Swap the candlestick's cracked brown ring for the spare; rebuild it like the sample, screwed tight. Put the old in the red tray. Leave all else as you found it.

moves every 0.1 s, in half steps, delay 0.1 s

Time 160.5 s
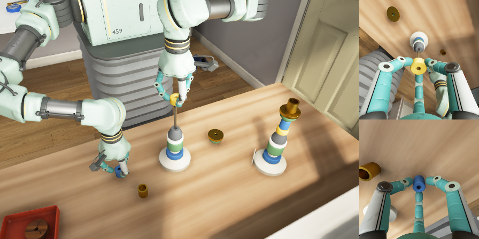C543 R454675379500600501441499581026t500480647i519510647m482510647e387597379 L499614396500600500532500405030t500521647i521488646m480488646e549564444

Rt500508497i490495495m510494495 L501540504
Rt500508497m511494495 L501552504
Ri491495496 L501564504498498501500
Rm509495496 L501574502
L501580502
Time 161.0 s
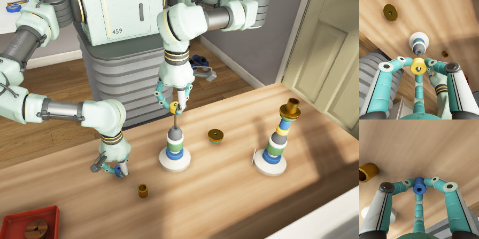C543 R454675380500600500441500581023t500482646i517510646m484510646e387598379 L499623396500600500532500405030t500521647i521488646m480488646e550571444

L501576502
L502566503
L502550503
L502534503
hold
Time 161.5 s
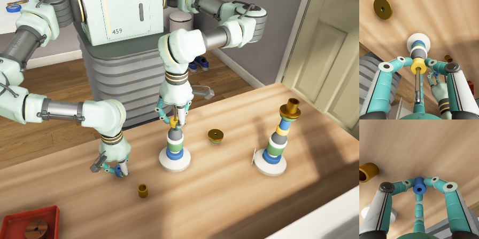C543 R454675380500600500441500581023t500482646i517510646m484510646e387598379 L499636396500600500533500406030t500521647i521488646m480488646e551579444

L499508503
hold
hold
hold
R501480502 Lt500494498i492505497m507505498
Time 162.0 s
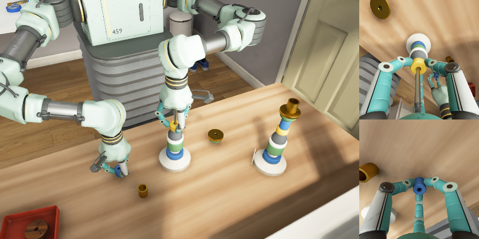C543 R454675380500600500441500581023t500482646i517510646m484510646e387598379 L499639396500600499533500406030t500521647i521488646m479488646e551581444

R501462502 L502498503500498500500t500498499i497502499m502502499
R502438503 Lt500501500i501500500m499500500
R505422504 Lt500502500i502499500m498499500
R508408504 Lt500503500i503498500m498498500
R512400507 L499494503t500504500i504498500m497498500
